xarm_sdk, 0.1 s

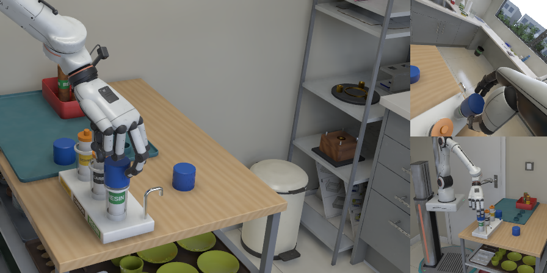R 452 -342 179, -1 0 -100, 21 -98 0, 66, tips 21 22 177, 34 110 178, 9 111 177, -14 57 93, -31 55 85. Base. Camera -385 -1318 915, 67 58 -46, 68 -73 8
arm.set_servo_cartesian([451.8, -342.4, 179.4, -179.8, 0.4, 12.1])
arm.set_gripper_position(414)
arm.move_thumb(21.3, 22.4, 176.6)
arm.move_index(33.6, 109.6, 177.9)
arm.move_middle(8.8, 110.6, 177.4)
arm.move_ring(-13.8, 57.1, 93.5)
arm.move_little(-30.7, 55.1, 84.9)
base.move(0.0, 0.0, 0.0)

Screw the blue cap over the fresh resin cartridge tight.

arm.set_servo_cartesian([450.9, -341.5, 181.1, -180.2, -0.3, 26.2])
arm.set_gripper_position(415)
arm.move_thumb(21.4, 21.7, 176.6)
arm.move_index(33.6, 110.2, 177.9)
arm.move_middle(8.8, 110.4, 177.4)
arm.move_ring(-13.9, 57.0, 93.4)
arm.move_little(-30.4, 55.1, 85.1)
base.move(0.1, 0.1, 0.0)
